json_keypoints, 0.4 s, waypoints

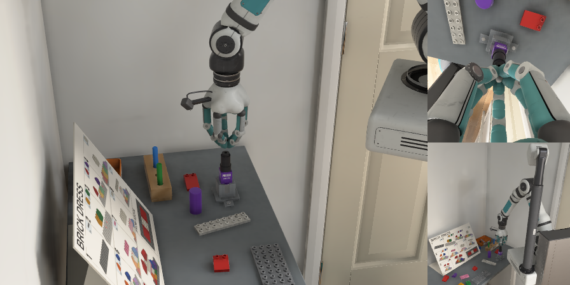R 492 130 913, 0 0 -100, -8 -100 0, 5, tips 0 -9 146, 11 -3 146, 6 9 146, -6 9 146, -10 -3 146. Base. Camera 12 1373 1669, 33 -80 -50, -93 -38 0
{"arm": {"points": [492.2, 130.1, 1033.2, 493.3, 142.9, 913.2, 491.4, 118.0, 913.2], "thumb": [0.0, -9.2, 146.3], "index": [10.7, -3.0, 145.9], "middle": [6.4, 9.1, 146.4], "ring": [-6.5, 9.2, 146.0], "little": [-9.8, -3.0, 146.1]}, "base": [0.0, 0.0, 0.000]}

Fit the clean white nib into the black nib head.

{"arm": {"points": [492.3, 130.2, 1027.2, 493.2, 141.3, 907.2, 491.5, 119.7, 907.2], "thumb": [0.0, 6.0, 137.1], "index": [-8.4, 2.9, 132.9], "middle": [-7.6, -9.9, 131.2], "ring": [4.6, -6.0, 134.0], "little": [11.0, 3.4, 131.9]}}
